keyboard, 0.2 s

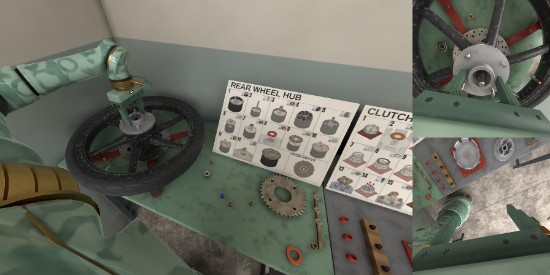R 522 187 -167, 0 100 1, 82 1 -57, 110. L -270 362 477, -1 100 0, -37 -1 -93, 67. Base. Head 35 45. Camera 528, 0 71 71, 100 0 0

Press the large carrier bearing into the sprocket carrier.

L> d2 r26 w5 q1
